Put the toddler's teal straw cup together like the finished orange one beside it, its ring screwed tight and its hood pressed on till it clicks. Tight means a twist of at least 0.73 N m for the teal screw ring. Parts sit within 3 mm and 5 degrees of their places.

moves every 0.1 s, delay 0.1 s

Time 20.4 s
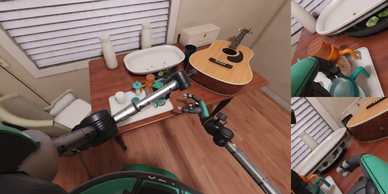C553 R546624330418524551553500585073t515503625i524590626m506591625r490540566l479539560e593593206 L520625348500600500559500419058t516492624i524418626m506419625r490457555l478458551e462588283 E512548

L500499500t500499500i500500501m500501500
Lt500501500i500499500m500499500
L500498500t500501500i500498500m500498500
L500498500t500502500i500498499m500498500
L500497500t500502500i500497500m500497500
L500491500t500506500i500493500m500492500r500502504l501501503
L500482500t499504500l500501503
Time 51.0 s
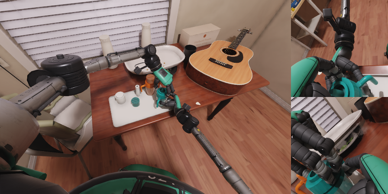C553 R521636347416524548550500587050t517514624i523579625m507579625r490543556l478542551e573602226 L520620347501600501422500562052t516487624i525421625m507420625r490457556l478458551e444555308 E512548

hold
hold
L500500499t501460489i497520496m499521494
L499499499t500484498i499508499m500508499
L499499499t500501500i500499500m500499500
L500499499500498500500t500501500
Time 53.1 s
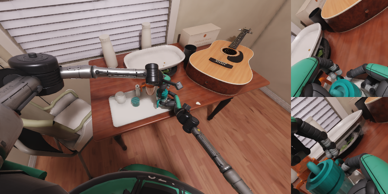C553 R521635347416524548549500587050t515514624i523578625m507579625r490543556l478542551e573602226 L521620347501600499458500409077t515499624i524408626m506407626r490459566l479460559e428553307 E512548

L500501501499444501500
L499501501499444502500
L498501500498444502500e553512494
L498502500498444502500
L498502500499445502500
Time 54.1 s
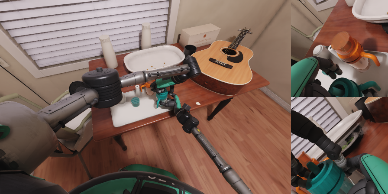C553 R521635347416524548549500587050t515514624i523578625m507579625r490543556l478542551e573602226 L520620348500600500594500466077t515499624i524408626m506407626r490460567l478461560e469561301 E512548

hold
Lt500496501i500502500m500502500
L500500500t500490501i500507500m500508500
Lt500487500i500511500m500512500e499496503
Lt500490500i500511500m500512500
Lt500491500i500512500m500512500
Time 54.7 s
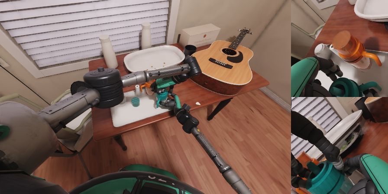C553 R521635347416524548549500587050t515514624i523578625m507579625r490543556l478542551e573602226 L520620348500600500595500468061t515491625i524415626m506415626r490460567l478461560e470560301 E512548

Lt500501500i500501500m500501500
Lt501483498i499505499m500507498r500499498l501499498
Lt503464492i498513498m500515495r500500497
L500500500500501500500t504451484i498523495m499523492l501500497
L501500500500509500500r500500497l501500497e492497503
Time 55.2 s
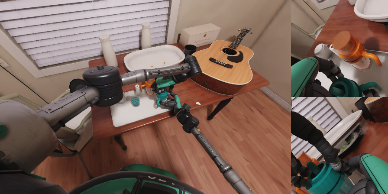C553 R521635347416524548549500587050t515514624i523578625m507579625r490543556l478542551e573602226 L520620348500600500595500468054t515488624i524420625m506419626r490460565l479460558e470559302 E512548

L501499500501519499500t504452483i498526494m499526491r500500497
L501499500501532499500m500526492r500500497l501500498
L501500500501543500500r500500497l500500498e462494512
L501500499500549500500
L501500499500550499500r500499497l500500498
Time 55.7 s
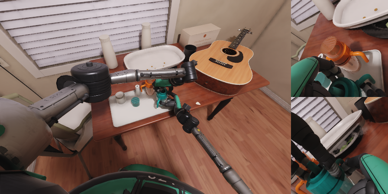C553 R521635347416524548550500587050t515514624i523579625m507580625r490543556l478542551e573602226 L521620348500600500573500432052t515487625i524420625m506419625r490460561l479461555e459558305 E512548

L501500499501550499500
L501501499501550499500r500499498l500499498
L501501499501550499500
L500501499501550499500e461488498
L500501499501550499500r500499499l500499499
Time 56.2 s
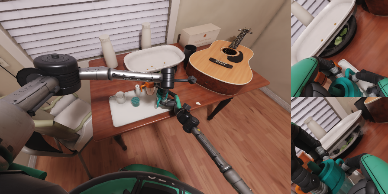C553 R521635347416524548550500587050t515514624i523579625m507580625r490543556l478542551e573602226 L521621347499600500493500400052t515487625i525421625m506419625r490459557l478460552e437554308 E512548

L500502499500549499500
Ri499475494m498474491 L500502499500545499500
L500502500500540499500r499499499
L500503500500536499500
L499503501501534499500
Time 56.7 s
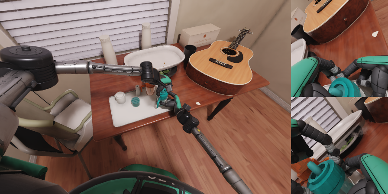C553 R521635347416524548550500587050t515514624i524578625m506580625r490543556l478542551e573602226 L521622347499600500422499438052t515487625i525421625m506419625r490458556l478459551e425547307 E512548

L499503501501532499500
L499503501500530500500
L499504500499528500500t496451482m500523492r500499500
L499504499499528499500
Rt505548483i498476495m500476493 L499504499499528499500t489452483
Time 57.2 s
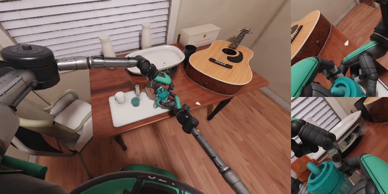C553 R521635347416524549551500586050t515513624i524578625m506579625r490543556l478542551e572603225 L520622347499600501401499488051t527487624i524420625m504422625r490458556l478459551e427548308 E512548

L499504499500527500500t486452482m502521493
L499504498500525501500t483452482e519507502
L499504497499523501500t480452482i499527494m503521493e520505502
L499504497499522501500e521505502
Rt503548482i498479495 L497505498499521501500e521505501
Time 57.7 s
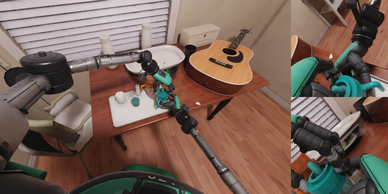C553 R520635347417524550552499586048t517514624i524576625m506577624r490543556l478542551e571603225 L521621347500600501404500529050t529485624i522418625m503422625r490457556l478459551e434553308 E512548

L497505499499515501500t482453482i500529494m503523492
hold
hold
hold
Rt499529494i498489498m500488497 L497503499500498500500t493471493i500516498m502514496
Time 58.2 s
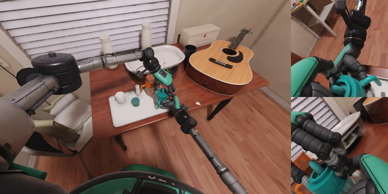C553 R520636347418525551552499585047t518513625i525574625m506576624r490543555l478542551e571603225 L521621347500600500410500544050t528485624i523418625m504421625r490457556l478459551e439553308 E512548

Rt500503500i500499500m500499500 L497501499499493500500t499497500i500502500m500502500
Rt500499500i500501500m500501500 L497500499499491500500t500501500i500499500m500499500
Ri500502500m500502500 L498499499499492500500t498502500i500499500m500499500
Rt500500499i500502500m500502500 Lt498502500m500499500
Rt500499500i500503500m500502500 L500499499499499501500t499502500i499499500m500499500
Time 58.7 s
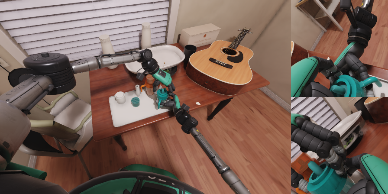C553 R520635347416524549550499586052t518510625i524576625m506578624r490543555l478542551e572603225 L520621346501600501405500532055t530487624i523415625m504418626r490457556l478459551e434553308 E512548

Rt500494499i500508500m500508500r500499502l500499501 L500499499t494510500i500493500m501493500r500501502l500501502
Rt499492500i500511500m500511501r500497506l501498505 L500498500t491510501i500488500m502488500r500500504l501502505
Rt498495500i499507500m500508501r500499504l500499504 L500498500500500500500t490507501i501491500m502491500r500501505l500501504
R501500499t498500500r500499506l501498504 L500496500t492501500i500498500m501498499r500501503
R507500496t498502500r500499505l501498503 L500490500500497500500t495499500i500504500m501503500r500503504l500500502
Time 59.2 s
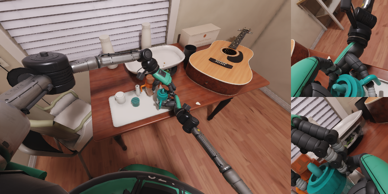C553 R521635347416524548550500587069t516503624i524586625m506587625r490541560l478540555e573602226 L520620346500600500405500531076t521497624i523404625m506408626r490458560l478460555e434553308 E512548

R515500491t499503500r500499505l501499503 L500481500500494500500t497499500i500505500m500503500
R524499486t499502500r500500502 L500469500500489500500i500505500r500501503l501500502e485481502
R530498482t500501500m500499500r500500501l500500501 L500460499500486499500r500500502l501500502e482475502
R534492479500501500500l500500501 L498458500500484499500
R534485477r500500501 L493464500499483500500r500499501
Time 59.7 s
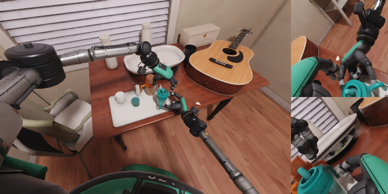C553 R530635342416525548550500587067t515506624i523587625m506589625r490540565l479538558e579601220 L520609346500600500402500517071t516496625i523410625m506411626r490460565l478460558e428546308 E512548

R532479478500502500500 L485480500499482500500l500500501
R527478481500503501500 L476497500500482500500
R520482486 L468515500500482500500
R513487490 L462526500499482500500l501501501e468499485
R507493495 L460533499499482500500
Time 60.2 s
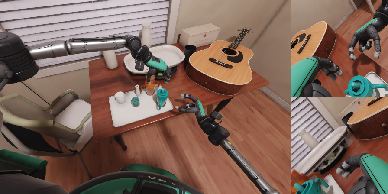C553 R545626332418525551553500585066t515506624i523587625m506588625r490540566l478538559e593594208 L511602347500600501401500485071t515496625i523411625m506411626r490460566l478460559e415539305 E512548

L460533499500482500500
L460534499500482500500
R499500500500501500500 L461534499500482500500
L465532499500484500500
L472529499500486500500
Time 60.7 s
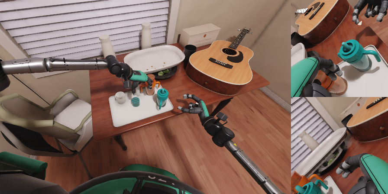C553 R547624330418524552553500585066t515506624i523587625m506588625r490540566l478538559e594593207 L490619347500600500411500454071t515496625i523411625m506411626r490459566l479461560e401541296 E512548

L482523499500489500500e494505494
L491517500500492500500
L497509500
hold
hold
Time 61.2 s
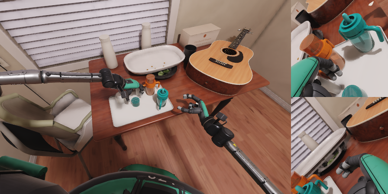C553 R546624330418524552554500584066t515506624i523587625m506588625r490540566l478538559e594593206 L482630347500600500421500439071t515496625i523411625m506411626r490459566l479461560e398545293 E512548

hold
L500506500
L500513499
L500519499
L500521499
L500519499
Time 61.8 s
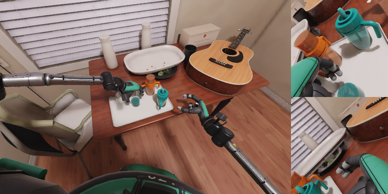C553 R546624330418524552554500584066t515506624i523587625m506588625r490540566l478538559e594593206 L482635346500600500421500439071t515496625i523411625m506411626r490459566l479461560e399547293 E512548

L500515499
L499508499
hold
hold
hold
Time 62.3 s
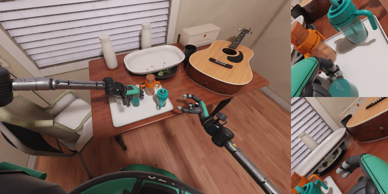C553 R546624330418524552554500584066t515506624i523587625m506588625r490540566l478538559e594593207 L482641346500600500421500439071t515496625i523411625m506411626r490459566l479461560e400550294 E512548

Lt500495500i500505500m500506500
Lt500489500i500511500m500511500
Lt500489500i500512500m500512500
Lt500490500i500512500m500512500
Lt500490500i500512500m500512500
Lt499502500i500512500m500500499
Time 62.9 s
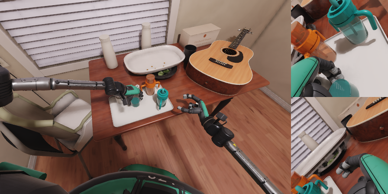C553 R546624330418524552554500584066t515506624i523587625m506588625r490540566l478538559e594593206 L482641346500600500421500439047t516485625i523424625m506423626r490459566l479461560e400550294 E512548

Lt501484497i499506498m500507497r500500499l500499499
Lt503464490i498512496m500514494r500500497l500500497
Lt505450482i498518494m500521492
Lt505454483i498521494r500500497l501500497
L501495500500499500500t505453482i497524493m499525491r500500497l501499497
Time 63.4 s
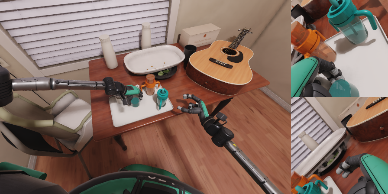C553 R546624330418524552554500584066t515506624i523587625m506588625r490540566l478538559e594593206 L482641346500600500421500439042t516484624i524427625m506426625r490460563l479461557e400550294 E512548

L501487500500497500500i497524493
L504478500499493500500r500500497l500500498
L511471500499488500500t504453481l500500498
L522466500500483500500r500499497l500500498e505497505
L532463500500481500500
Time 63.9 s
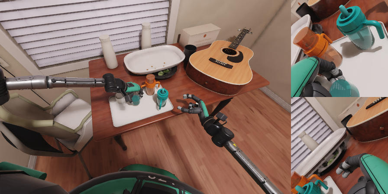C553 R546624330418524552554500584066t515506624i523587625m506588625r490540566l478538559e594593206 L484633346500600500427500432042t516483624i524427625m505426625r490460559l479460554e399549293 E512548

L539462500500481500500r500499498l500499498
L540462500499481500500
L541462500499480500500
L541462500499480500500m500525490r500499499l500499499e538495522
L541464500500480501500e544492522
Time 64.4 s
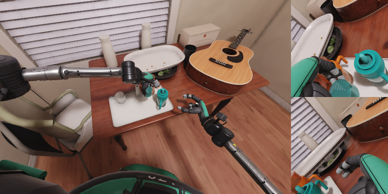C553 R546624330418524552554500584066t515506624i523587625m506588625r490540566l478538559e594593206 L502614346501600500455500411042t516483624i525427625m505426625r490459557l478459551e410548300 E512548

L539466500500481501500e546493519
L533476499500481500500e543496514
L523493499500482500500
L513507499500486501500
L505515499499492501500
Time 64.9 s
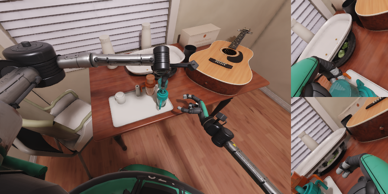C553 R546625331418524552554500584066t515506624i523587625m506588625r490540566l478538559e594593207 L519601346501600500488500401042t516483624i525427625m506426625r490458556l478458551e431546309 E512548

L501513500500496500500
L499507500
hold
hold
hold
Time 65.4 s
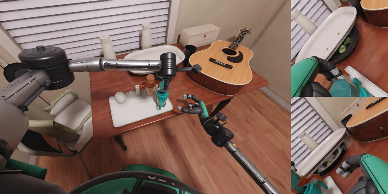C553 R546625331418524552554500584066t515506624i523587625m506588625r490540566l478538559e594593207 L521606346500600500496500400042t516483624i525427625m506426625r490458556l478458551e435549309 E512548

L499505501
L498509502
L498512501
L499510500
L500510499
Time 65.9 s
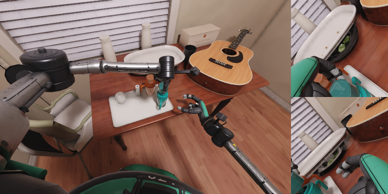C553 R546625331418524552554500584066t515506624i523587625m506588625r490540566l478538559e594593206 L520609346500600500496500400042t516483624i525427625m506426625r490458556l478458551e435551308 E512548

L500509500
L500507500
L500506500
L500506500
L500505500
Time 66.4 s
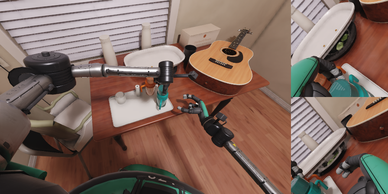C553 R546625331418524552554500584066t515506624i523587625m506588625r490540566l478538559e594593207 L520613346500600500496500400042t516483624i525427625m506426625r490458556l478458551e435553308 E512548

L500503499
hold
hold
hold
hold
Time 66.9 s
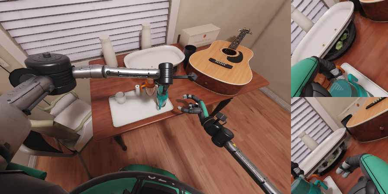C553 R546625331418524552554500584066t515506624i523587625m506588625r490540566l478538559e594593207 L520614346500600500496500400042t516483624i525427625m506426625r490458556l478458551e435553308 E512548

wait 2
Le500497501
hold
Li496525492r499499500
hold
L500501499
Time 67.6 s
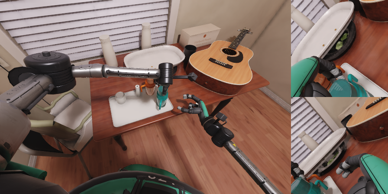C553 R546624331418524552554500584066t515506624i523587625m506588625r490540566l478538559e594593207 L520614346500600500496500400042t516483624i524427625m506426625r490458556l478458551e435553308 E512548

L500503499
L499506499
L499507500
L499507500
hold
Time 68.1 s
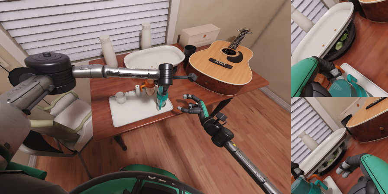C553 R546624331418524552554500584066t515506624i523587625m506588625r490540566l478538559e594593207 L520615346500600501496501400042t516483624i523427625m506426625r490457556l478458551e435553308 E512548

L498506500
L498503500
L498500500
L499497500
L499494500
hold
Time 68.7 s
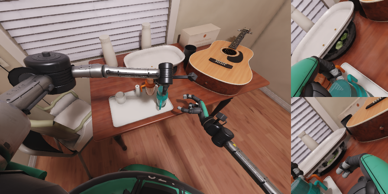C553 R546624330418524552554500584066t515506624i523587625m506588625r490540566l478538559e594593206 L520614346500600500496500400042t516484624i523427625m506426625r490457556l478458551e435553308 E512548

hold
hold
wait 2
L500498500
hold
hold
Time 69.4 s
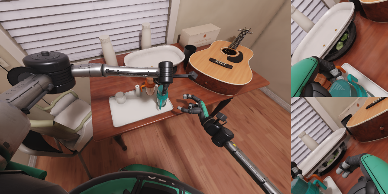C553 R546624331418524552554500584066t515506624i523587625m506588625r490540566l478538559e594593206 L520613346500600500496500400042t516484624i523427625m506426625r490457556l478458551e435552308 E512548

hold
L500502500
L500504500
L500505500
L500503500
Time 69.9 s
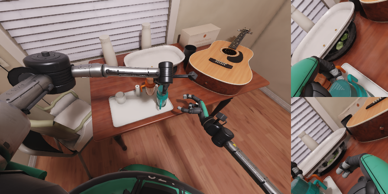C553 R546624331418524552554500584066t515506624i523587625m506588625r490540566l478538559e594593206 L520614346500600500496500400042t516484624i523427625m506426625r490457556l478458551e435553308 E512548

hold
L500501499
Lt503453482i498524493
hold
Lt501463489i498518495m500519494
Lt500487498i498506499m500507499
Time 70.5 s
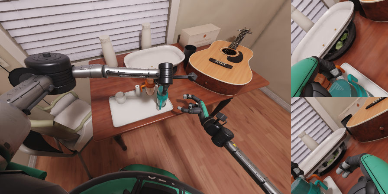C553 R546624331418524552554500584066t515506624i523587625m506588625r490540566l478538559e594593207 L520614346500600500496500400042t516484624i524428625m506426625r490457556l478458551e435553308 E512548

Lt500501500i499499500m500499500
Li500498500m500499500
Lt501501500i500498500m500498500
Lt500501500i500498500m500498500
Lt500505499i500495500m500495500r500501501l500501501
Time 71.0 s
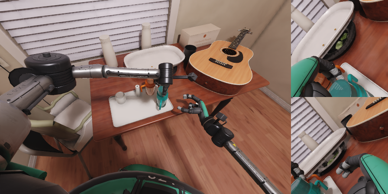C553 R546624331418524552554500584066t515506624i523587625m506588625r490540566l478538559e594593207 L520615346500600500496500400048t516487625i524425625m506424625r490457556l478458551e435553308 E512548

Lt499509499i500489500m500489500r500500503
Lt499511500i500485500m500485500r500501504l500501504
Lt499507500i500490500m500490500
Lt500502500m500496500r501503504l501501506
Lt500499500r500502504
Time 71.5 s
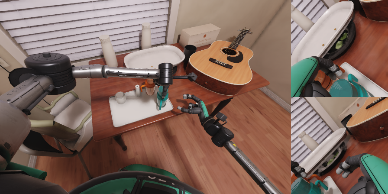C553 R546624331418524552554500584066t515506624i523587625m506588625r490540566l478538559e594593207 L520615346500600500496500400074t515498624i524410625m506409625r490458560l478460554e435553308 E512548

L500498500l501501504
L500493500r500500502
L500485500r500500502
L499475500e498487503
L497467499e495483504
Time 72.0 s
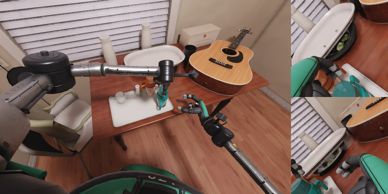C553 R546624331418524552554500584066t515506624i523587625m506588625r490540566l478538559e594593206 L520611346500600500496500400073t515497624i524410625m506409625r490460565l479461559e435552308 E512548

L489465495e487483502
L480467491
R500499500 L476470490
L476477489
L480484491
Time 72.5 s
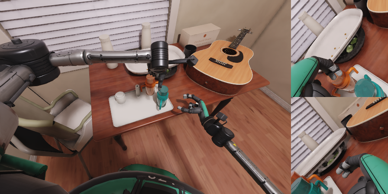C553 R546624330418524552554500584066t515506624i523587625m506588625r490540566l478538559e594593206 L512594342500600501496501400072t515497624i524410625m506409625r490460565l479461559e427544308 E512548

L487490493
L493495497
L498498499
hold
hold
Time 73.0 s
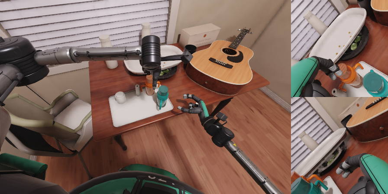C553 R546624330418524552554500584066t515506624i523587625m506588625r490540566l478538559e594593206 L507591340500600500496500400072t515497624i524410625m506409625r490460565l479461559e420542307 E512548

hold
hold
hold
hold
hold
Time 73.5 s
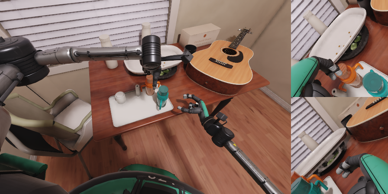C553 R546624330418524552554500584066t515506624i523587625m506588625r490540566l478538559e594593206 L507591340500600500496500400072t515497624i524410625m506409625r490460565l479461559e421542307 E512548

hold
hold
hold
hold
hold
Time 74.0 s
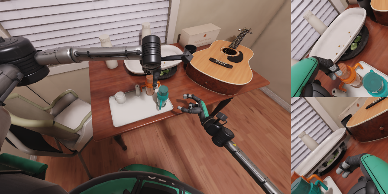C553 R546624330418524552554500584066t515506624i523587625m506588625r490540566l478538559e594593206 L507591340500600500496500400072t515497624i524410625m506409625r490460565l479461559e421542307 E512548

done
